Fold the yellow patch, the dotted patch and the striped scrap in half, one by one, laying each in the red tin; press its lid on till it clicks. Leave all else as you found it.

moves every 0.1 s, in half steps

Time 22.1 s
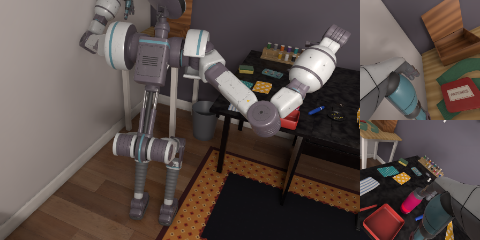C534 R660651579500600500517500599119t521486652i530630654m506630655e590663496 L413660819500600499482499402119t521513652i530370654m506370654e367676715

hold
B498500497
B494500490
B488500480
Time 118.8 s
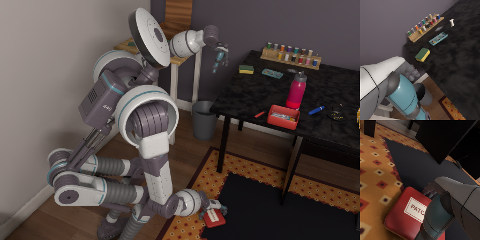C534 R571906573503600501595497532119t521478647i530635651m506638651e493782490 L569693681500600500442500418119t521512652i530372654m505372655e457690696

Rt500505503i501500500m500493503
Rt500505503i500501500m500493503
R497504497t500506503i500502499m500492502
R497504497t500508503m501492502
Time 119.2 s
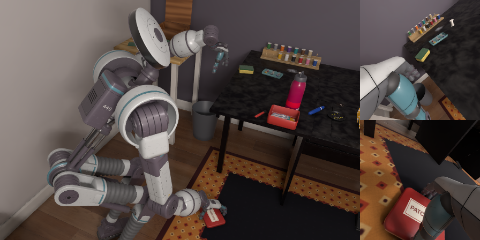C534 R571906574503600501595497532119t521480649i530635651m505636653e493782489 L569693681500600500442500418119t521512652i530372654m505372655e457690696

Rt500509504m500492502
R499504498
Rt500504501m500494501
R499504498t500508503i500498501m500498500
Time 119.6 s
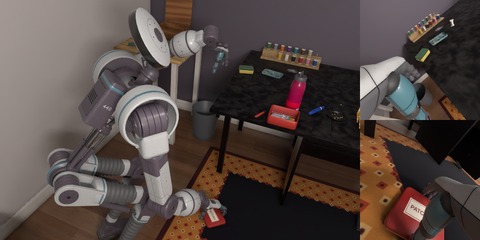C534 R571905573503600501595497532119t521483651i530635651m505633654e493782489 L569693681500600500442500418119t521512652i530372654m505372655e457690696

Rt500515504i500493502m501495500
Rt500523506i500489503m501493501
Rt500524505i500488503m500491501
R500502500i499490503m500491502
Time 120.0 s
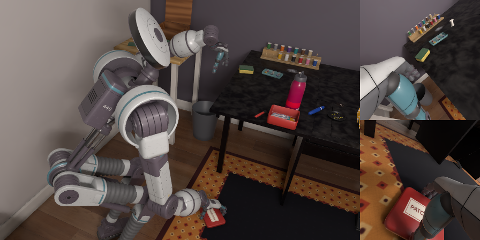C534 R571905573502600501595498532119t521485651i530633651m506633653e493782489 L569693681500600500442500418119t521512652i530372654m505372655e457690696

hold
R502502499i499489503
Rt501521505
R502502499
hold
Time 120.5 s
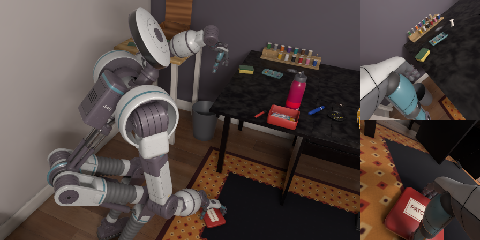C534 R571905573502600501595498532119t521486652i530633651m505633654e493782489 L569693681500600500442500418119t521512652i530372654m505372655e457690696

hold
R499474498
R499444498
R500422497500500500500
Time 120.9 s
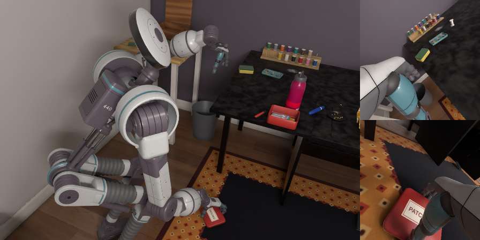C534 R571899573502600500595498532108t522499655i529626653m506627655e491782484 L570694681500600500442500419119t521512652i530372654m505372655e457690696

R503414495t500516500i500490504m500492500e494498440
R510406487t500511499i500493503m500494500
R514408480500498503500t499483497i501501500m500501500
R508440485t499481497i501502498m500500499
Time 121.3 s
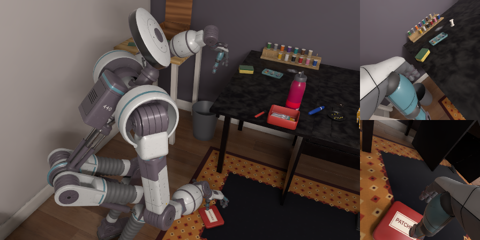C534 R573880571501600500594499533088t522510656i529617657m506620655e490781471 L570693681500600500442500419119t521512652i530372654m505372655e457690696

Rt500488497m500496499
R500500497t500497498i500498499m500495500
Rt500502499i500496500m500494500
Rt500504500i500495500m500494500
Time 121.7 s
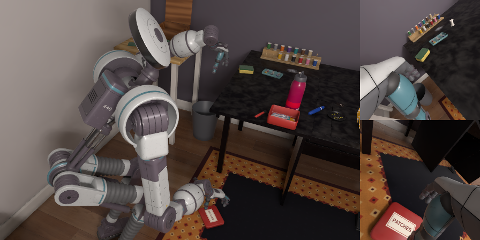C534 R573877570501600500594499533100t521497653i530618655m506616654e490781469 L570694681500600500442500418119t521512652i530372654m505372655e457690696

Rt500505500i500495500m500495500
Rt500505500i500495500m500495500
Rt500505500i500495500m500495500
Rt500505500i500495500m500495500
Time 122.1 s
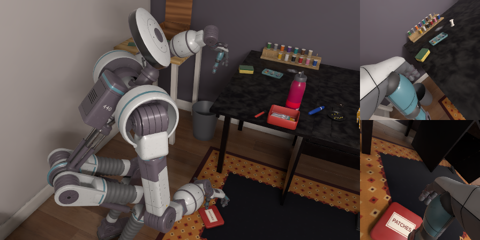C534 R573877570501600500594499533087t522504653i530611655m506609654e491781469 L570693681500600500442500418119t521512652i530372654m505372655e457690696

Rt500505500i500495500m500495500
Rt500505500i500495500m500495500
Rt500505500i500495500m500495500
Rt500505500i500495500m500495500
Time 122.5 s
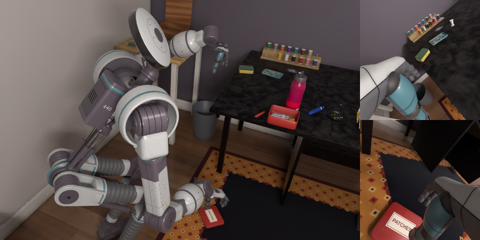C534 R573877570501600500594499533074t522509653i530605655m506603654e491781469 L570693681500600500442500418119t521512652i530372654m505372655e457690696

Rt500505500i500495500m500495500
Rt500505500i500495500m500495500
Rt500504500i500495500m500495500
Rt500504500i500495500m500495500
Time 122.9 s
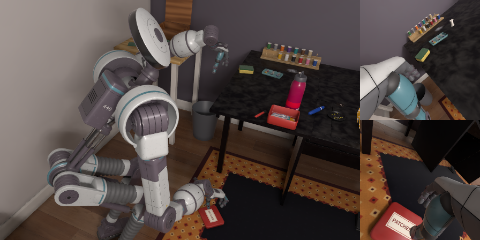C534 R573877570501600500594499533063t522515653i530599655m506597654e491781469 L570693681500600500442500418119t521512652i530372654m505372655e457690696

Rt500504500i500495500m500495500
Rt500504500i500495500m500495500
Rt500504500i500495500m500495500
Rt500504500i500495500m500495500
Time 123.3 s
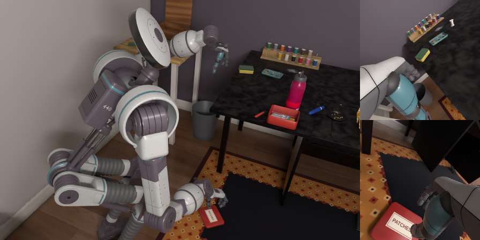C534 R573877570501600500594499533052t522520653i530593655m506591654e491781469 L570693681500600500442500418119t521512652i530372654m505372655e457690696

Rt500504500i500495500m500495500
Rt500504500i500495500m500495500
Rt500505500i500495500m500495500
Rt500505500i500495500m500495500
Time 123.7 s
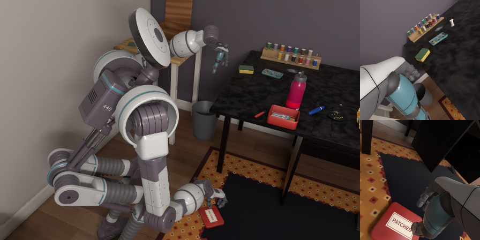C534 R573877570501600500594499533041t522524653i530586655m506584654e491781469 L570693681500600500442500418119t521512652i530372654m505372655e457690696

Rt500505500i500495500m500495500
Rt500505500i500495500m500495500
Rt500505500i500495500m500495500
Rt499505500i500495500m500495500
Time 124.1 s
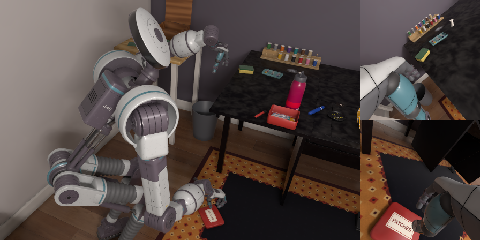C534 R573877570501600500594499533029t522530653i530580655m506578654e491781469 L570693681500600500442500418119t521512652i530372654m505372655e457690696

Rt499505500i500495500m500495500
Rt500505500i500495500m500495500
Rt500505500i500495500m500495500
Rt500505500i500495500m500495500
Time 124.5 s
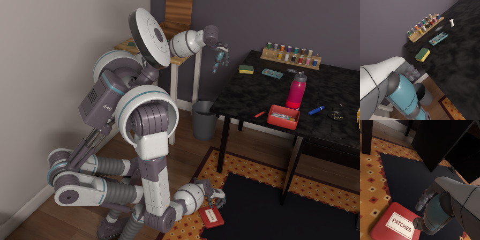C534 R573877570501600500594499533016t521536653i530574655m506572654e491781469 L570693681500600500442500418119t521512652i530372654m505372655e457690696

Rt500505500i500494500m500495500
Rt500505500i500494500m500495500
Rt500505500i500494500m500495500
Rt500505500i500495500
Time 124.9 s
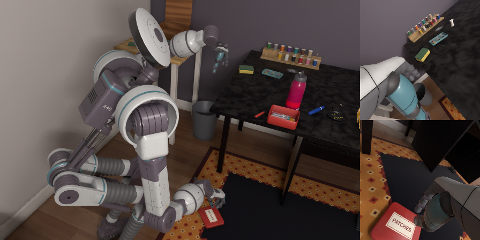C534 R573877570501600500594499533004t522542653i530567655m506566655e491781469 L570693681500600500442500418119t521512652i530372654m505372655e457690696

R498506501t500499500i500507500m500508500
R496520501t500495500i500514501m500513500
R494530502t500491500i500518501m500515500
R493534504t500489500i500512499m500513500
